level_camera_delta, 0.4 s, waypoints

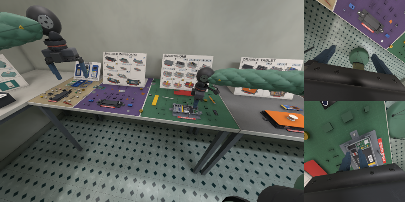R 289 437 519, 0 100 0, -35 0 -94, 24. L -386 208 464, 0 100 0, 98 0 17, 110. Base. Camera 486, 0 61 79, 100 0 0

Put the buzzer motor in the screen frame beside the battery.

R494497493500578500496 L500500500 B500500500
